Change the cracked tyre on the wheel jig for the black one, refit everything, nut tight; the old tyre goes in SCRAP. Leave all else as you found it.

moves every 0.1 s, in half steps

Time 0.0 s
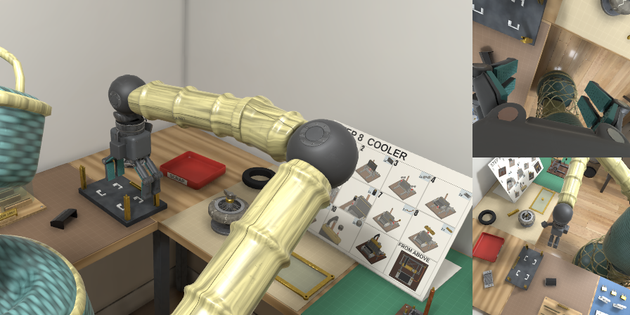C527 R449656514499600500581500441112e543589441

hold
B500500505
B500500516
B500500532
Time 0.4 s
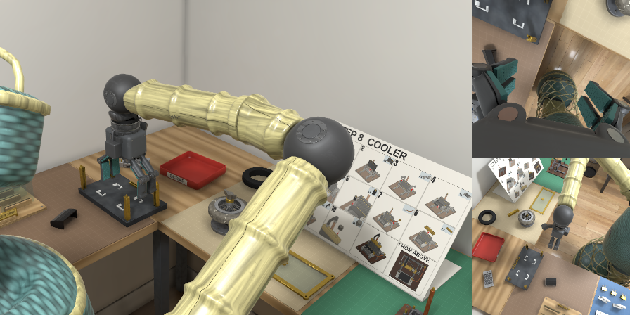C527 R444656515499600500582500443112e541589443

R496500501 B500500547
B500500558
R496500500 B500500565
B500500568
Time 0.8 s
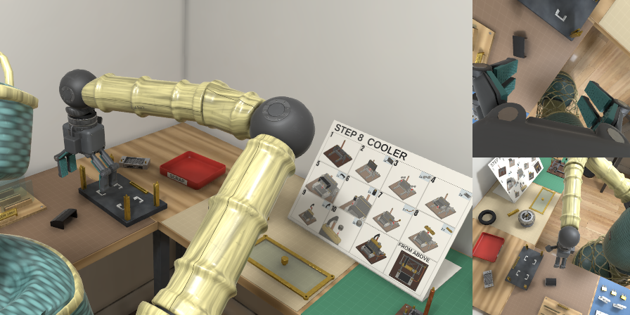C527 R417656517499600499591500459112e528589463

B500500568
B500500563
B500500554
B500500541
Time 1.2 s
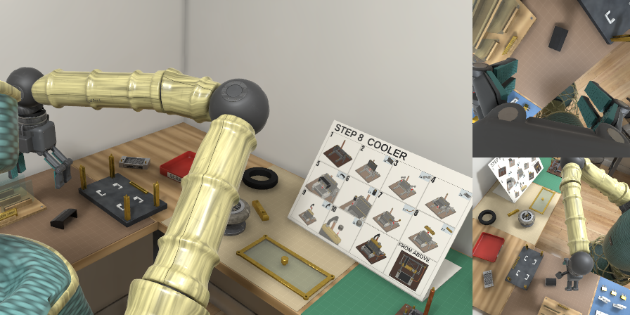C527 R391656515500600499597500477112e508588483

B500500526
R504500501 B500500511
hold
hold
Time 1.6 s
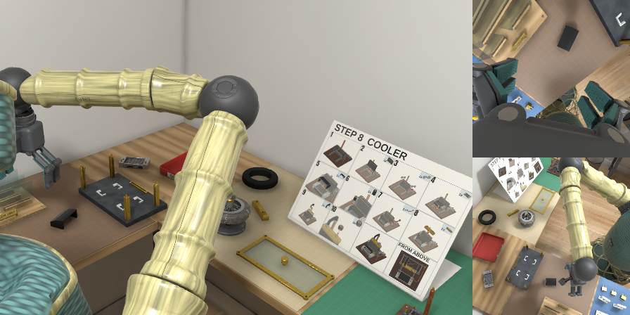C527 R387656514500600499598500480112e503589487

hold
hold
E492500
E468500
E436500
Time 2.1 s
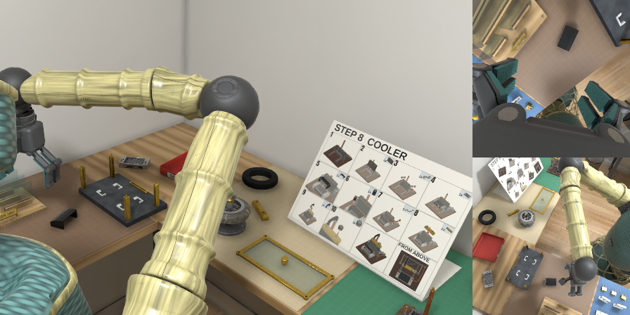C527 R387656514500600499598500480112e503589487

E406500
E389500
E391500
E411500
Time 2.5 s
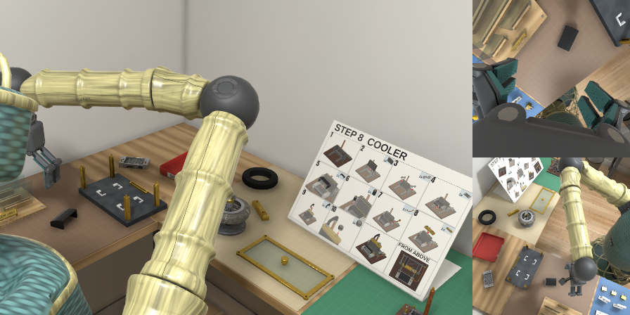C527 R387656514500600499598500480112e503589487

E445500
hold
hold
hold
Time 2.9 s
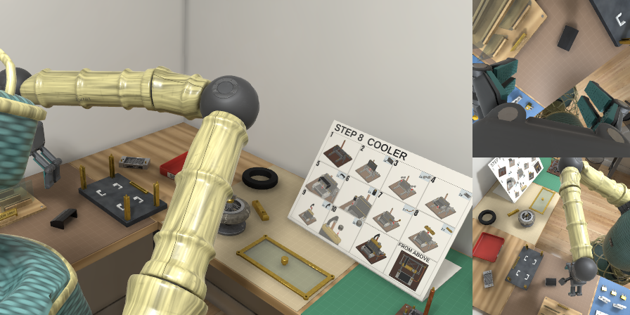C527 R387656514500600499598500480112e503589487

hold
hold
hold
R512500502500516500500
R527500506500534500496
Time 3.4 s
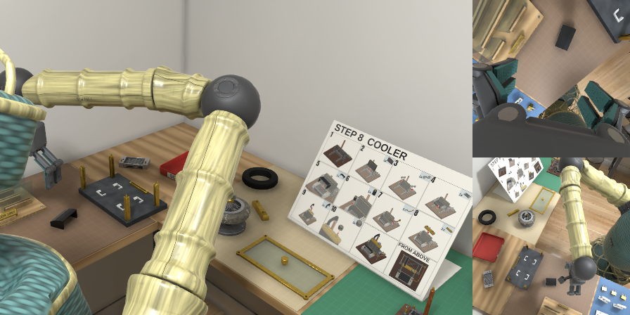C527 R389656515500600499596500471112e504588486

R551498513500562500500
R571498517500588500494
R582498519500600500500
R587498519500606500497
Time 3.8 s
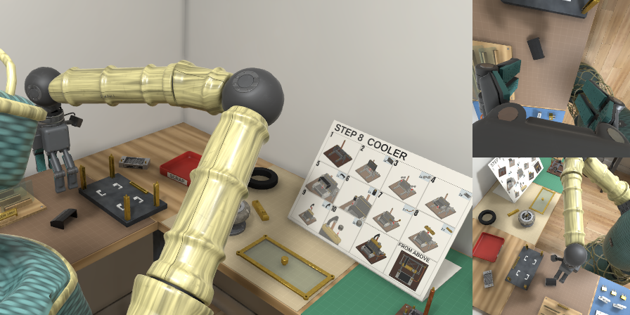C527 R405656518500600499557500418103e514581478

R587498519500608500500e545450439
R587496519500608500497
R588496521500610500500
R588498521499610498500
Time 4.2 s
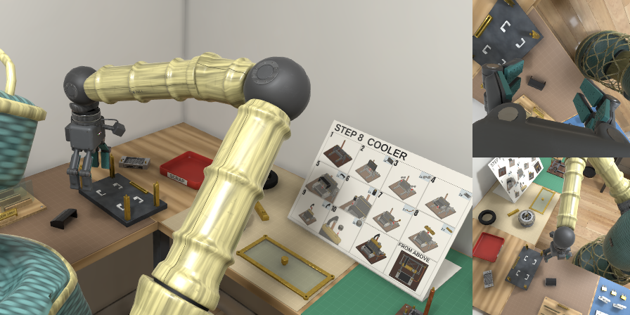C527 R424656523499600499476499403099e524571465

R588498521499608498497
R585498520501608497494
R585498520502608499500e510456441
R585498520500608500500e503456442
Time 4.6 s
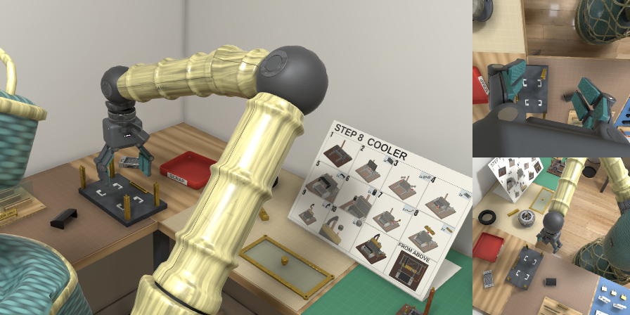C527 R443656527499600499412499453093e528563452

R585496520500608500497
R586496522501608497494
R586498522501608497500
R585498520499608498500
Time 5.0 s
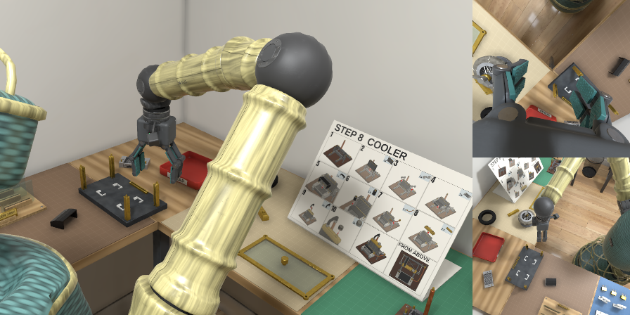C527 R463655532499600499406499534087e528555441

R587498519499608498500e471464463
R585498520501608497495
R583496521501608497500
R586498522501608497497
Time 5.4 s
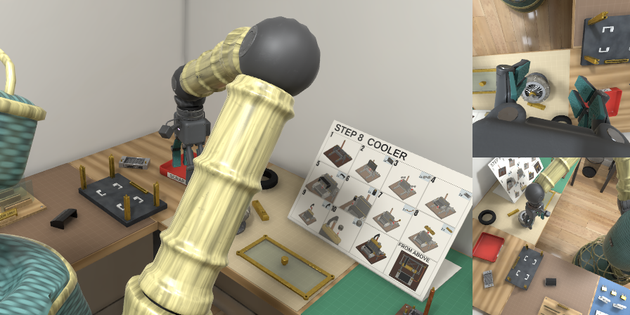C527 R482655536499600499462500593080e521548434

R588500521499608498500e451476488
R585498520501608497497e456482493
R578496519501602497500e504502498
R573498518502594499500e554522503
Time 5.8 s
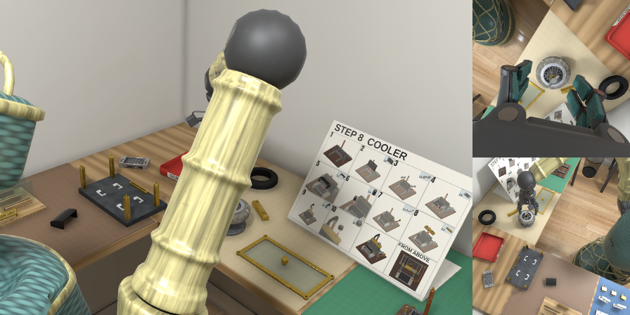C527 R500654541500600499541501591076e516545433

R558502514500572500500e558524503
R536500508499546498500e540518502
R512498503499522498500e518508501
Re504502500
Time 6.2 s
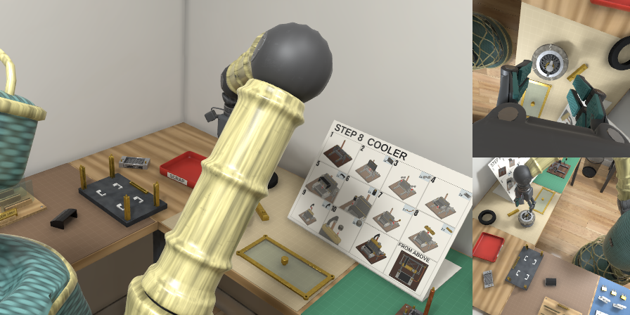C527 R507654542499600499566501575076e526549433

hold
R502500499
R500500500502500499492
R499510498e509506500
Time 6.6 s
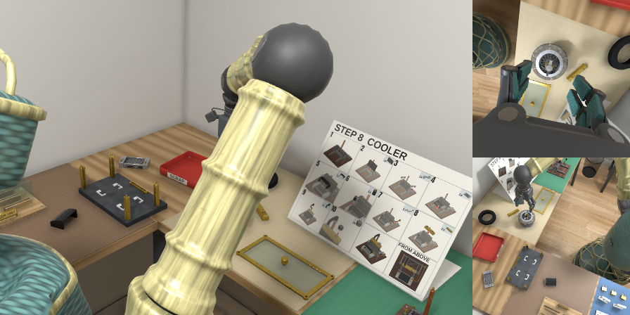C527 R508655542500600500566500575073e526549433

R497524497500500500473e517512508
R494544496e513514516
R492558497500500500485
R494556496
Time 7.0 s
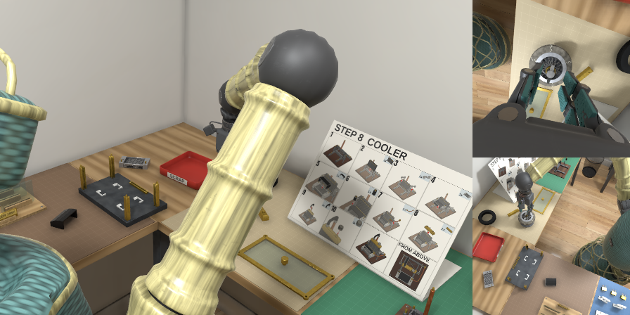C527 R507665541500600499567501575040e529552436

R497544497500500500495
R499534498
R500526500
R499514498
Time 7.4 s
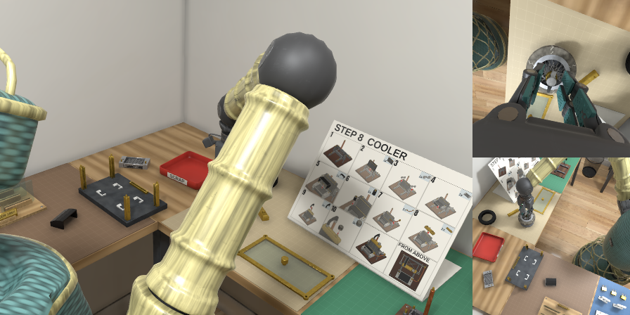C527 R507672541500600499566501575035e529554439

hold
hold
R498500501500500500465
hold
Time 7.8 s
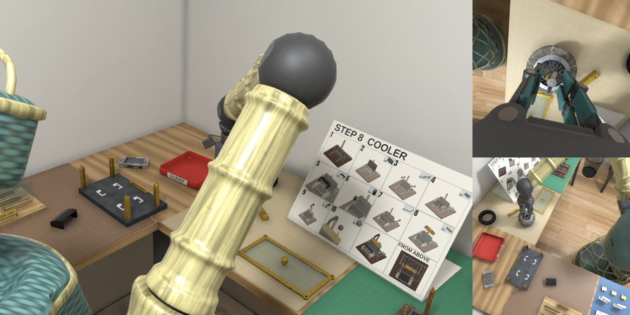C527 R506673541500600499566501575029e529554439

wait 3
R501498497
hold
hold
R501498497500468500500
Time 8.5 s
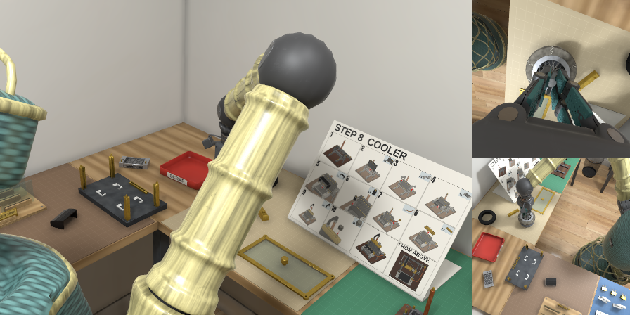C527 R506673541500600500566501575013e529554439

R501498497500434500500
R501498497500408500500
R501498497500390500500
R501498497498382501500
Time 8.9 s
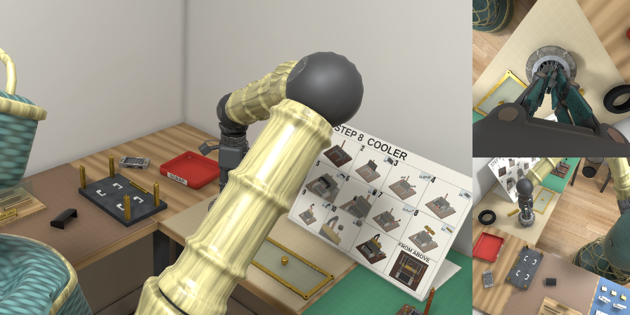C527 R506673541500600500508500600013e542562439

R501498497498382501500
R501498497498384501500
R501498497498386501500
R501498497498388501500
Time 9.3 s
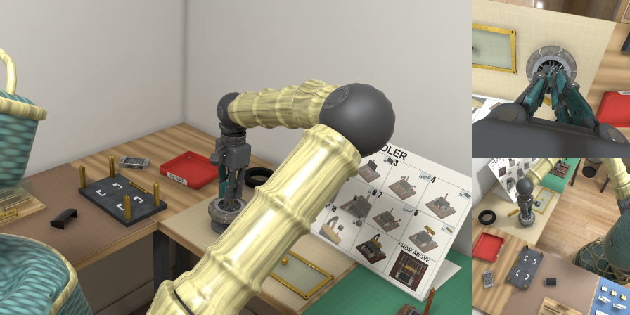C527 R506673541500600500428500569013e555573440

R501498497498388501500
R501498497498388501500
R501498497498390501500
R503496497498392501500
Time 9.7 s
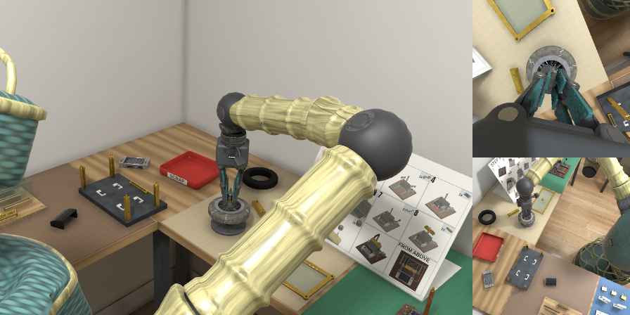C527 R506673541500600500400500492013e564584441

R503496497500394500500
R503496497500394500500
R503496497499392498500
R503496497499392498500
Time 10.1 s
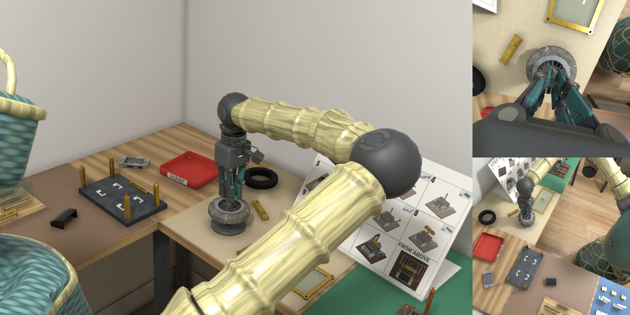C527 R506673541500600500437500422013e570592442

R503496497499394498500
R503496497499396498500
R503496497499398498500
R504496498499398498500
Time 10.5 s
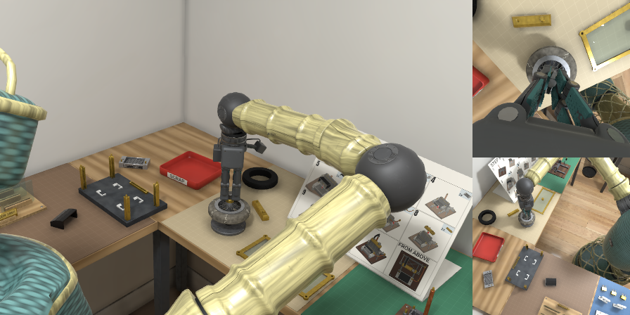C527 R506673541499600500511500401013e573599443

R504496498499396498500
R504496498499396498500
R504496498499398498500
R502496499499398498500
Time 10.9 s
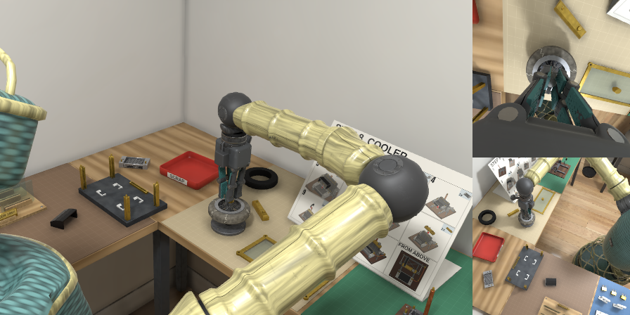C527 R506673541499600500578500437013e576605444

R502496499499396498500
R502496499499396498500
R502496499499398498500
R502496499499406498500
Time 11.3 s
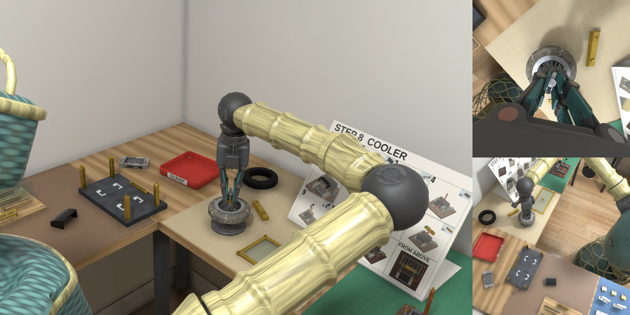C527 R506673541499600499599501510013e577609445

R502496499500418500500
R502496499500446500500
R501496497502478499500
hold
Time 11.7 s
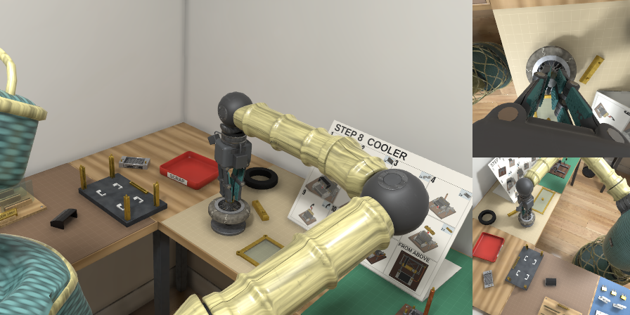C527 R506673541499600499587501549013e578612445

hold
R502496499500500500538
hold
hold
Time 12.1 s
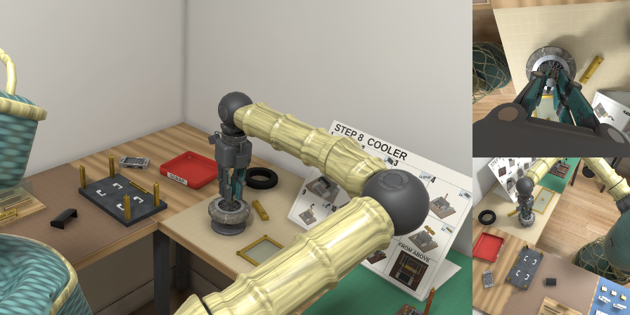C527 R506672541499600499587501549029e578612445

hold
R497500499
hold
R498500501499512498500
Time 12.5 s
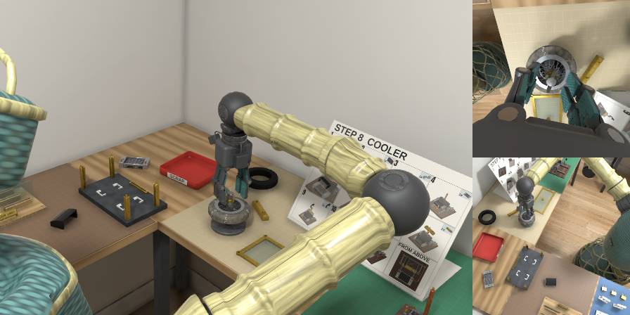C527 R506672541499600499587501549051e578612445

R498500501500550500500
R500498500500586500500
R499496498500600500500
R500500500500602500500
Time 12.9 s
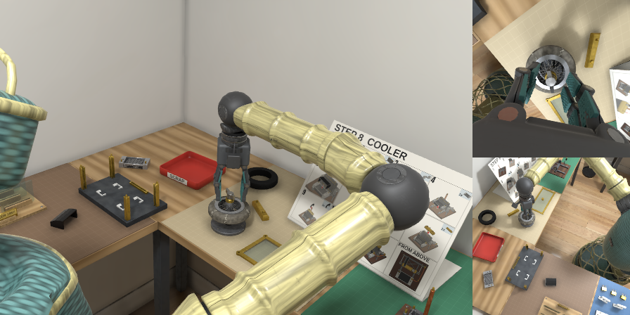C527 R506672541500600499600500496051e577608445

R498500501500602500500
R498498501500602500500e494482496
R500498500502600499500
R501500497500602500500
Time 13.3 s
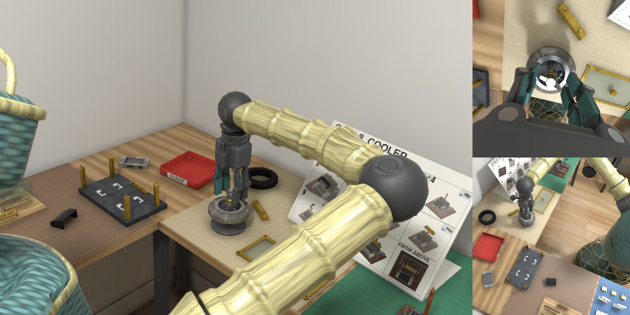C527 R506672541500600500568500427051e575603444

R499500498500602500500
R498498501500602500500
R498498501500602500500
R498498501500602500500
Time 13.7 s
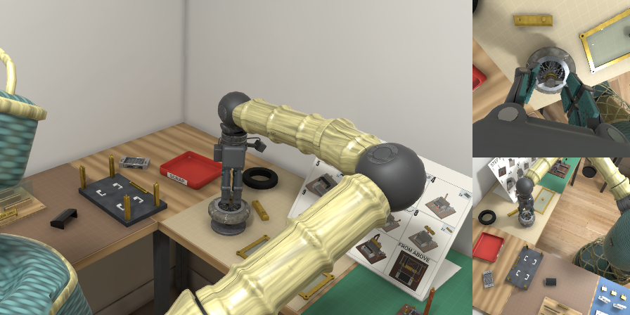C527 R507672541500600499507499400051e572597443

R499500498502604499500
R499498498502606499500
R499498498500606500500
R498500501500606500500
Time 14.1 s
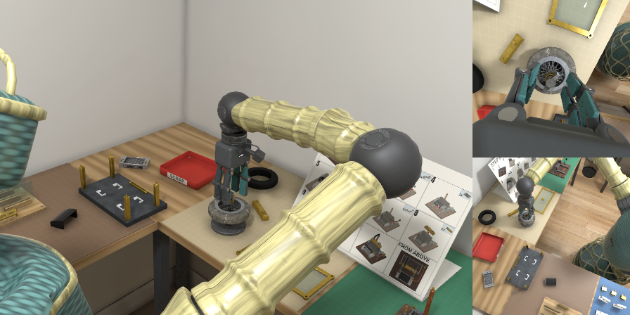C527 R507672541500600499426499433051e568590441

R498500501500606500500
R498498501500606500500
R500498500502606499500
R500498500502606499500
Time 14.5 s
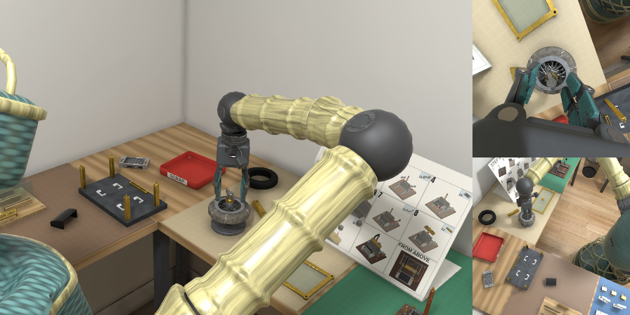C527 R507672541500600499400500508051e563582440

R497498499500608500500
R498498501500610500500
R498500501500612500500
R499500498502612499500
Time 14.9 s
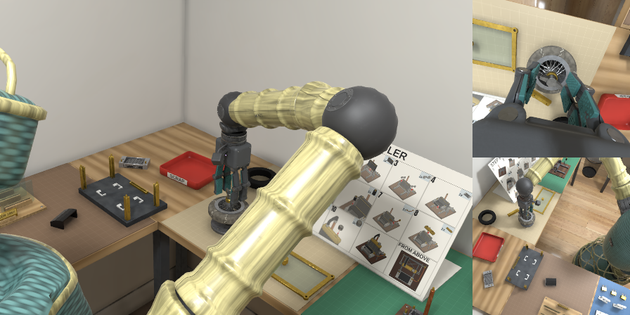C527 R506672541499600499440501580051e554572440

R499498498502612499500
R497498499500614500500
R498500501500616500500
R500500500500616500500
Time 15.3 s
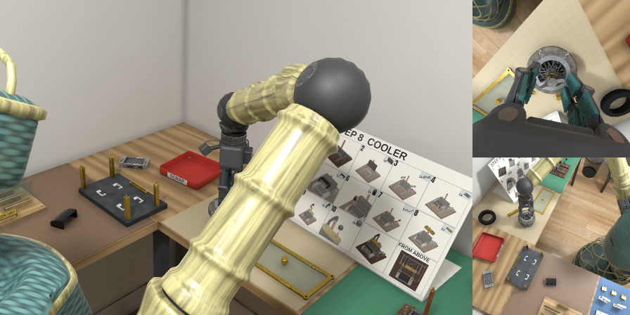C527 R506672541499600499523501597051e541561439

R499498498500616500500e412450503
R499498498500616500460
R500498500499582498460
R500500500499532498460
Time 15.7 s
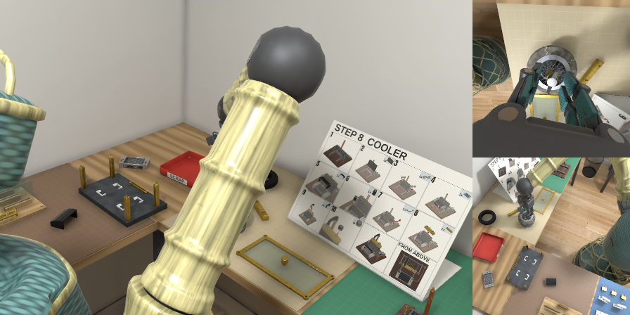C527 R506672541500600499586501552030e524552440

R501500502500504500470
hold
R501500497
hold
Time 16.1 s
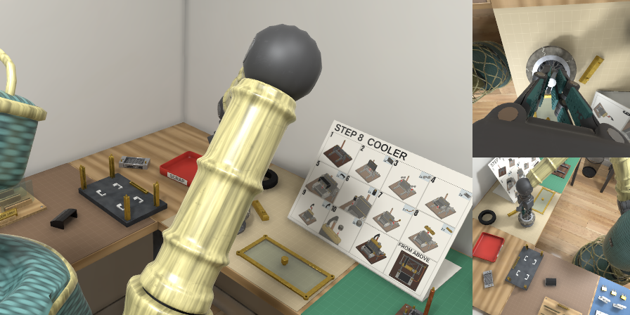C527 R506672541500600499587501549013e523552440

R501500497500464500500
R501500497500416500500
R501500497500388500500
R501500497500382500500
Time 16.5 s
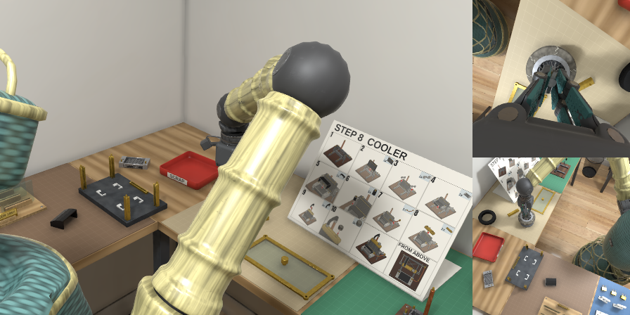C527 R506672541500600500551500586013e534557439

R501500497498380501500
R501500497498380501500
R501500497498382501500
R501500497498384501500
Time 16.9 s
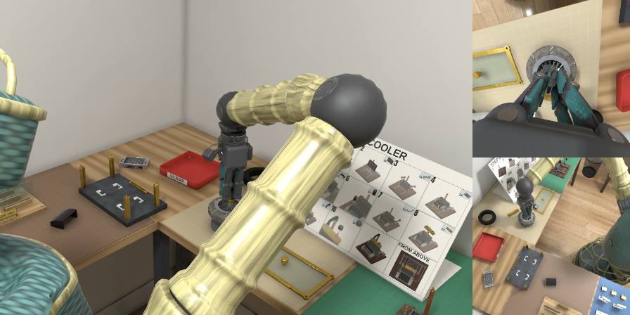C527 R506672541500600500455501589013e550568439

R501500497498386501500
R501500497498386501500
R501498497498386501500
R501498497498388501500
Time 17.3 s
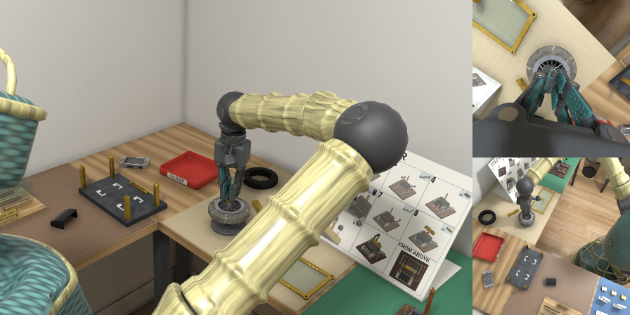C527 R506672541500600500403500525013e561579440

R503498497498390501500
R503498497498392501500
R501498497498392501500
R503498497500392500500
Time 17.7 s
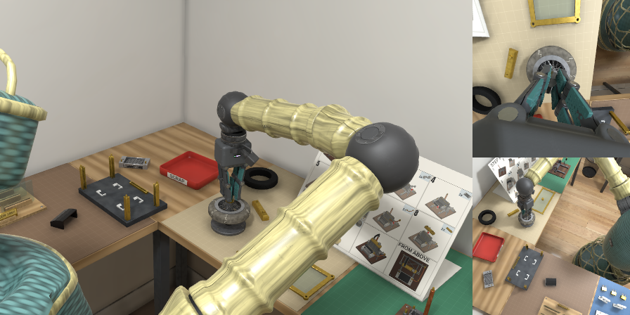C527 R506672541500600500415500447013e567588441

R503498497500392500500
R503498497499392498500
R503498497499394498500
R503498497499396498500
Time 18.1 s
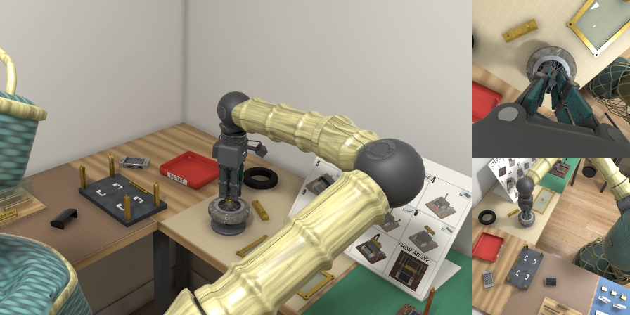C527 R506672541500600500479500402013e572596442

R503498497499396498500
R504498498499396498500
R504498498499396498500
R504498498499396498500
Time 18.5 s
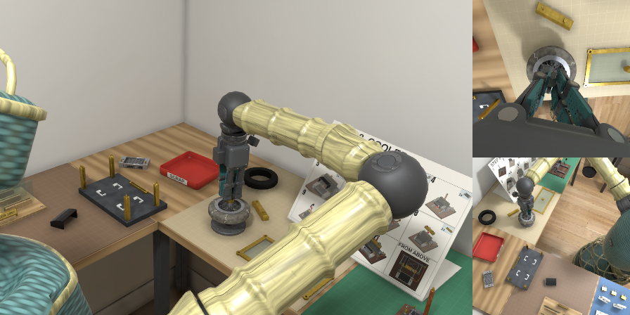C527 R506672541499600500554500416013e575602443

R502498499499396498500
R502498499499396498500
R502498499499396498500
R502498499499396498500
